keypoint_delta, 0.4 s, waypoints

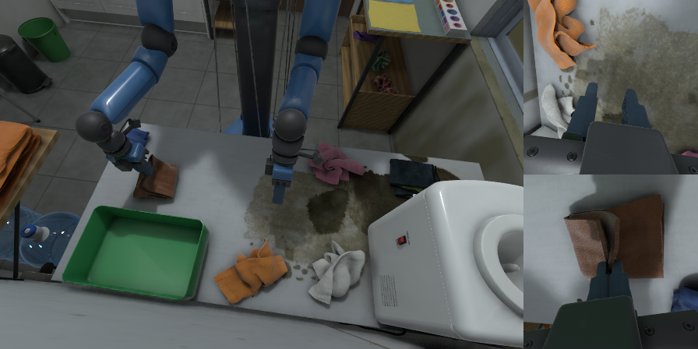R -355 695 367, 18 98 -1, -98 18 7, 5. L 62 649 267, -7 91 -42, 12 42 90, 32. Base. Camera 1540, 2 89 46, 100 -2 0

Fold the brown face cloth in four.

R468527503507498498517498498 L500500500 B500500500
